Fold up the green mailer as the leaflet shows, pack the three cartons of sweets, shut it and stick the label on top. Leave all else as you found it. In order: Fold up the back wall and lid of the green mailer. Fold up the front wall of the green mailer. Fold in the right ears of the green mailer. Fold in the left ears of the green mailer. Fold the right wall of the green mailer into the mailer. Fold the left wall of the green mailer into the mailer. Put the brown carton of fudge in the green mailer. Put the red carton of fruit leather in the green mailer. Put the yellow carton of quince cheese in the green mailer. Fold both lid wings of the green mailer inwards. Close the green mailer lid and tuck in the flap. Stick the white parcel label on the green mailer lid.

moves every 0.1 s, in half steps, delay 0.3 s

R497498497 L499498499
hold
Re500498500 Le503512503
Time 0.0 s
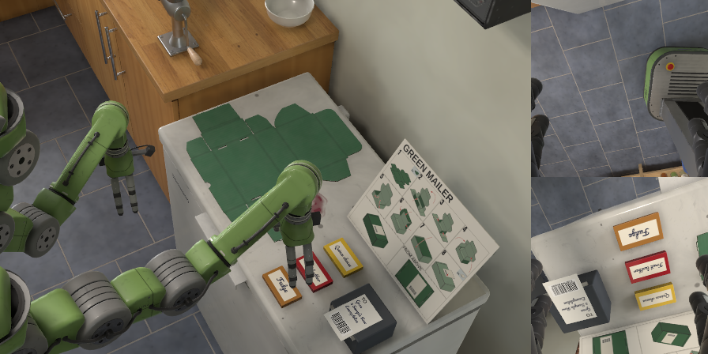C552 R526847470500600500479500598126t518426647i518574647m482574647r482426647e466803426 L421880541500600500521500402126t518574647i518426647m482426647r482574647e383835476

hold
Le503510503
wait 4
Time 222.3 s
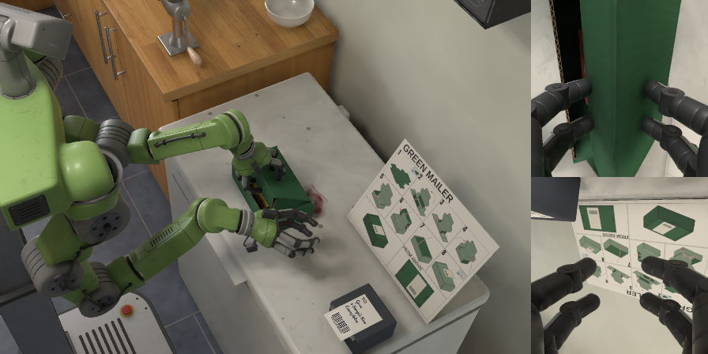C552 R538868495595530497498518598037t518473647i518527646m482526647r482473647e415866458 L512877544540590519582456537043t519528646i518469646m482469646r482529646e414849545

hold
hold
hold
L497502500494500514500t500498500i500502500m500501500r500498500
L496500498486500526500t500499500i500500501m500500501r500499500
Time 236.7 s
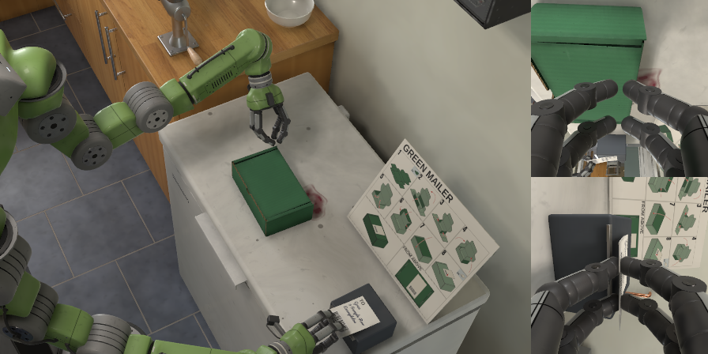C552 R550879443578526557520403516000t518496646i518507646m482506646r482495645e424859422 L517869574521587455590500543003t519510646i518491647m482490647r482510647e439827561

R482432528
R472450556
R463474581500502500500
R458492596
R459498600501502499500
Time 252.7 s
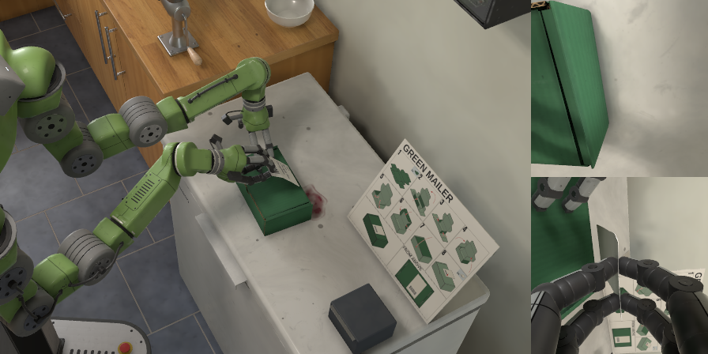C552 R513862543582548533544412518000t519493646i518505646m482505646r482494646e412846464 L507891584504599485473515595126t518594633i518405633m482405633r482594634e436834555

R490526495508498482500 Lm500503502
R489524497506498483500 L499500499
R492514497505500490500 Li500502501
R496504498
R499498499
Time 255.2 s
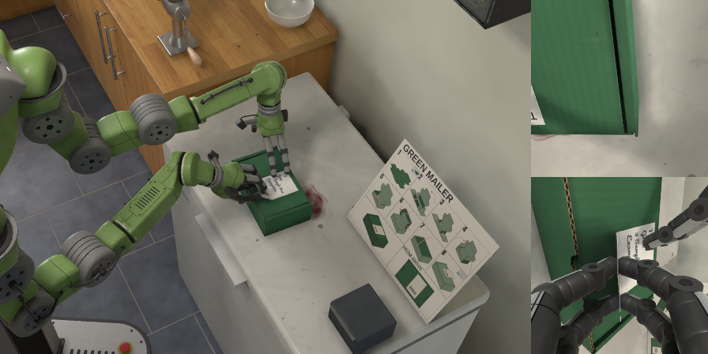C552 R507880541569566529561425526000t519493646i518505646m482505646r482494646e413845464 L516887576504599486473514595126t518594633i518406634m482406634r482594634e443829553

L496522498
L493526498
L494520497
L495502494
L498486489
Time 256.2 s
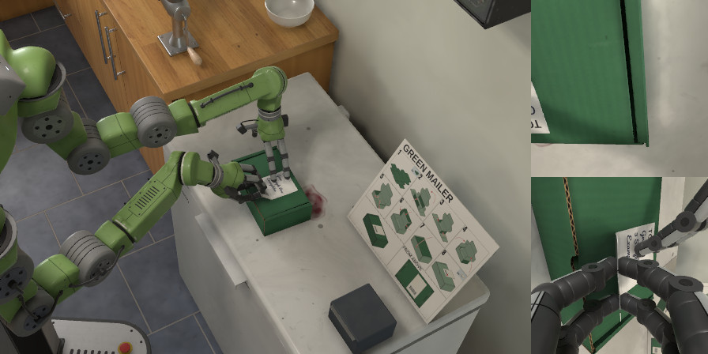C552 R507880541569566529561425526000t519493646i518505646m482505646r482494646e413845464 L517890572503599486474514595126t518594633i518406634m482406634r482594634e443831551

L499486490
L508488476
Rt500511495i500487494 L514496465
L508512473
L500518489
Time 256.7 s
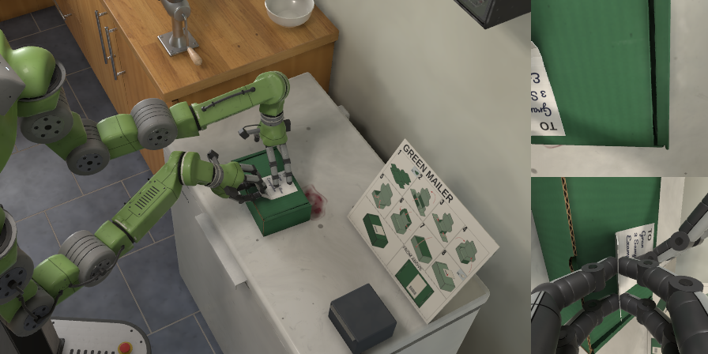C552 R507880541569566529561425526000t519493646i518505646m482505646r482494646e413845464 L518889570504599486474515595126t518594633i518406634m482406634r482594634e444831550

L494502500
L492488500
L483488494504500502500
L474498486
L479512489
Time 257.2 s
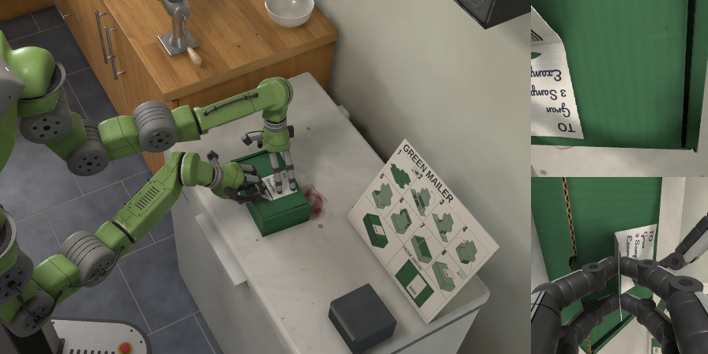C552 R507880541569566529561425526000t519494646i518505646m482505646r482494646e413845464 L520890565504599485474515595126t518594633i518406633m482405633r482594634e445831548

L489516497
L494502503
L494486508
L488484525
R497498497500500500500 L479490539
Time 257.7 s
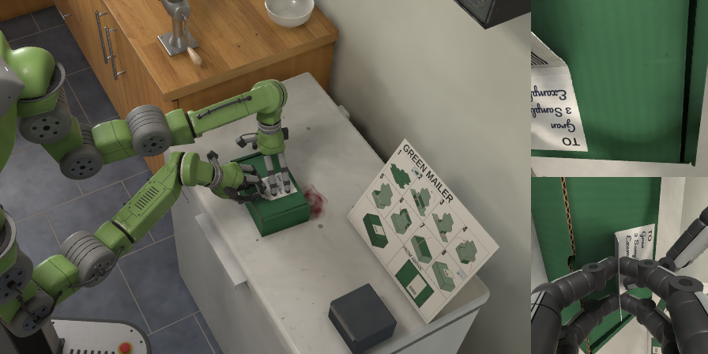C552 R507880541569566529561425526000t519494646i518505646m482505646r482494646e413845464 L516891564504599485474515595126t518594633i518405633m482405633r482594634e441832547

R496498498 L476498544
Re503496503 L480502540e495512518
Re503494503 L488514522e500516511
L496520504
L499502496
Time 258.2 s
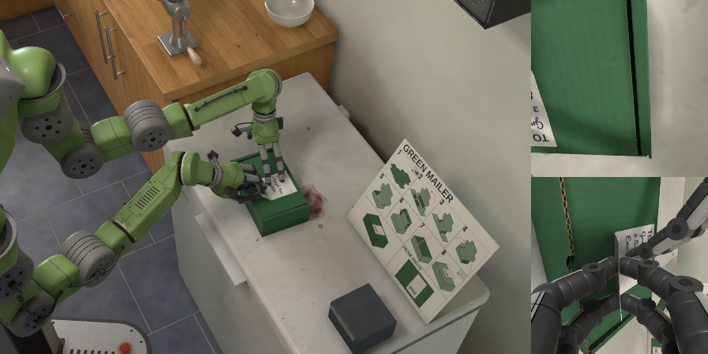C552 R507880541569566529561425526000t519494646i518505646m482505646r482494646e413845464 L512889573503599486474514595126t518594633i518406634m482406634r482594634e439832550

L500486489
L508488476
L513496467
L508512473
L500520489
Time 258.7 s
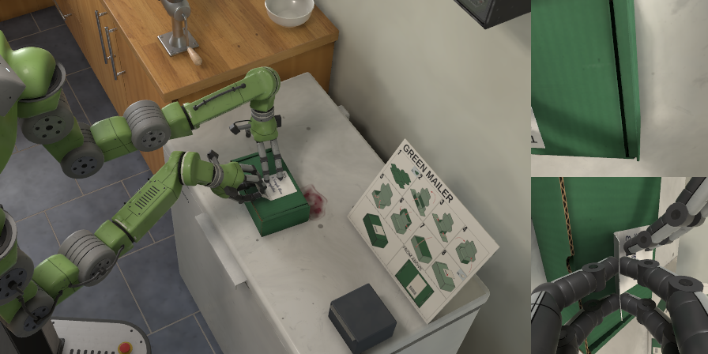C552 R507880541569567529561425526000t519494646i518505646m482505646r482494646e413845464 L513889573503599486474514595126t518594633i518406634m482406634r482594634e439833550

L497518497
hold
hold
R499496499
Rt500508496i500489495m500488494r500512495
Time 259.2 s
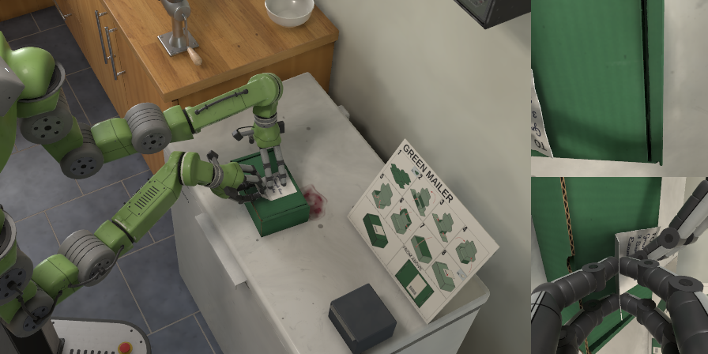C552 R507880541569567529561425526000t519494646i518505647m482505646r482494646e413845465 L514891570505599485474516595126t518594633i518405633m482405633r482594634e440834549

Rt500503498i500496498m500496498r500504498 Lm500502501
Rt500499500i500501500m500501500r500499500
Rt500499500m500501500r500499500 Li500501501
Rt500498500i500502500m500502500r500498500
Rt500498500i500503500m500503500r500498500 Lm500503502
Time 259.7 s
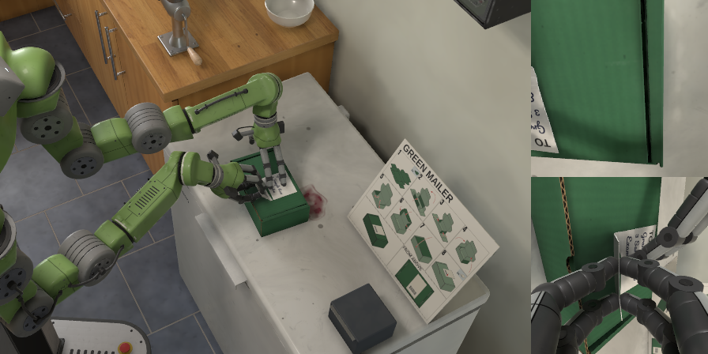C552 R507880541569566529561425526000t519493646i518506647m482506647r482493646e413845465 L514891570505599484475517595126t518594633i518405633m482405633r482594634e440834550

Rt500494500i500508500m500507500r500494500 Li500502501
Rt500492500i500509500m500508500r500492500
Rt500492500r500492500
Rt500494499r500493499 Li500502501
Ri500501500 Lm500504502
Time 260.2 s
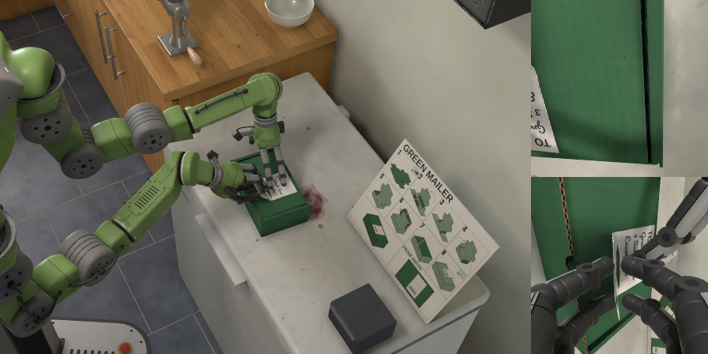C552 R507880541569566529561425526011t519486647i518513647m482512647r482487647e413845465 L514891570505599484475517595126t518594633i518405633m482405633r482594634e440834550

R496498496i500498499m500499499r500500499
R492498494t500506499i500492497m500493497r500508498
R488498492t500511497i500487495m500487495r500515495 Li500502501m500504502
R486496494t500513496i500485494m500485494r500518494
R486492494i500490496
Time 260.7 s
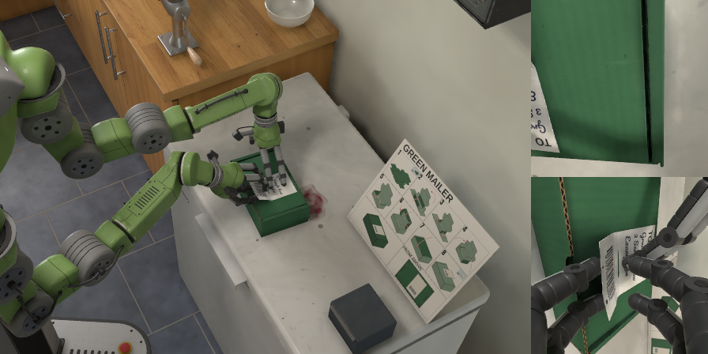C552 R507880541569566529561425526017t519480646i518514646m482514646r482482646e413845464 L514891570505599484475517595126t518594633i518405633m482405633r482594634e440834550

R486490494t500504499i500497500m500496500r500507498
R486490494t500501500i500501502m500499501r500504499
R486490494t500499501i500503502m500501501r500501500
Rt500499501i500504502m500502501r500499500 Lm500504503
R492492497t500499500i500505502m500503501r500499500 Li500502502
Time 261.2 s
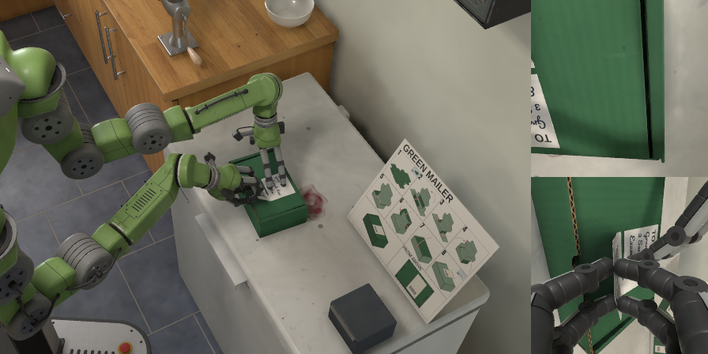C552 R505881540569567529561425526000t519488645i518503643m482505644r482490646e411846463 L514892569505599484476517596126t518594633i518406633m482405633r482594634e440834549

Rt500499500i500505502m500505502 Lm500505503
Ri500504501r500499499 Li500503502
Rm500502501
Ri500499500m500499500r500500499 L497512497m500507504
Ri500498499m500498499r500501500 L499516499i500504503
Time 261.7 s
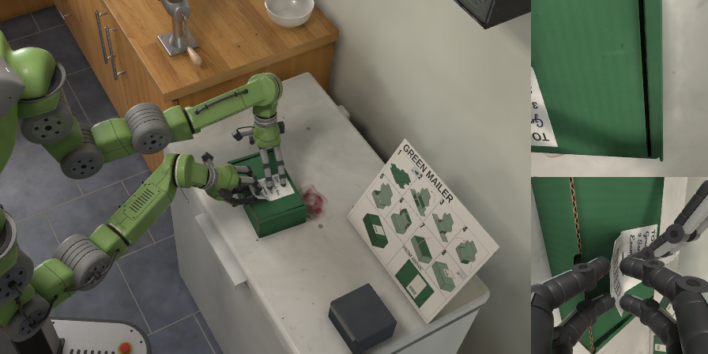C552 R504880539569566529561425526008t519485647i518509646m482509645r482488647e411846462 L514892569505599484476517595126t518594633i518404633m482404632r482594634e440834549

R494496497t500499500i500499499m500499499r500499500 Lm500507504
R492494497t500498500i500501500m500501499 Li500505503
R490494495t500497500i500503500m500503500r500498499 Lm500508504
R489494494t500496500i500507501m500507501r500495499
R489494494t500497500i500508501m500508501 Li500505503
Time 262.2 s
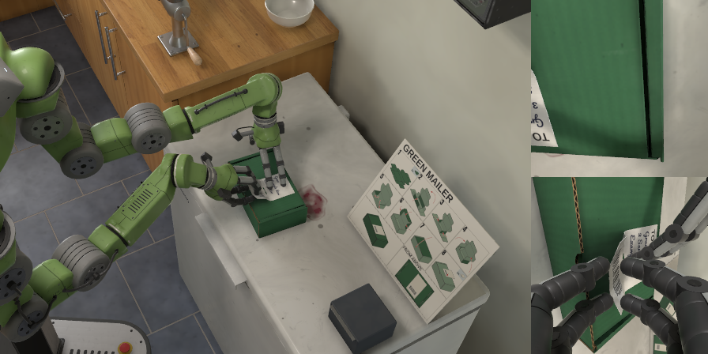C552 R503880539569566529561425526009t519484647i518509645m482508645r482485648e410846462 L514892569505598483476518595126t518594633i518404633m482404633r482594634e440834550

R493498495t500499500m500507501r500497500 Lm500508504
R494498497i500504501m500505501
R494498497
R496498498
Ri500501500
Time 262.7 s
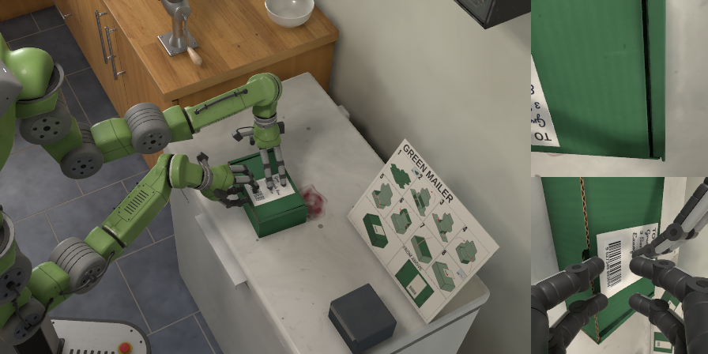C552 R500879538569566529561425526021t519480647i518517646m482517646r482481647e409846461 L514892569506598483476518595126t518594633i518406633m482406633r482594634e440834550

hold
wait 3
R503502500
hold
hold
hold
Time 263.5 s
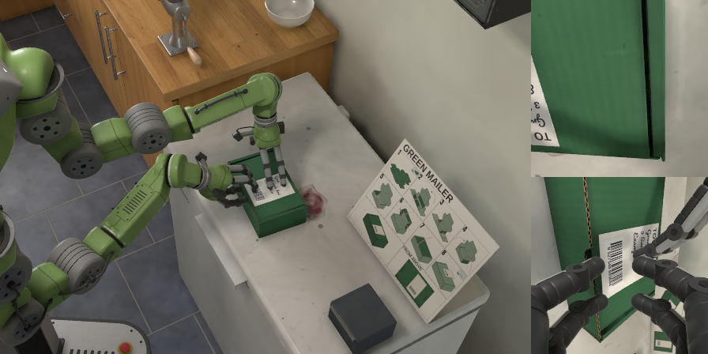C552 R500879538569566529561425526022t519481647i518519646m482518646r482481647e408846461 L514892569506598483476518595126t518594633i518406633m482406633r482594634e440834550

R501500477 L497512500
R505500455500502500500 L499510501508498506500
R511504447 L499506501
R515510445500502500500 L500504500508498503500
R515516451 L499504501508498503500m500507504
R513520458
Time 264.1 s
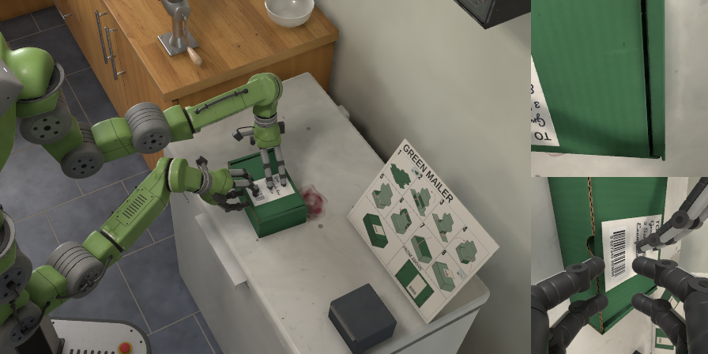C552 R501879532569566529561425526022t519481647i518519646m482518646r482481647e407848456 L514892569505598483476518596126t518594633i518406633m482406633r482594634e441834550

R511524474
R509528489 Li500503502
R509528498 Lm500506504
R507524502 L494508500
R504514502 L482508495i500502502m500506504
